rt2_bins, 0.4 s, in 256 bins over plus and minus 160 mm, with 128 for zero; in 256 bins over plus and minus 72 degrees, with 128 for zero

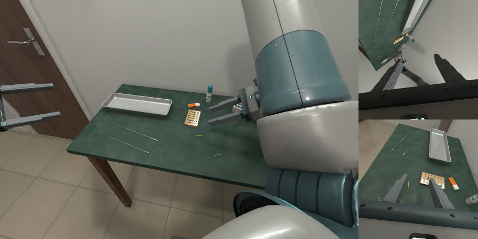R 420 -404 103, 58 58 -57, 73 -68 6, 60. L 673 70 217, -4 -98 -19, 83 -14 54, 88. Camera 124 -46 520, 59 -40 -70, -56 -83 0

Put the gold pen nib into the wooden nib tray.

0 131 148 101 128 134 140 136 128 128 128 130 65 115 80
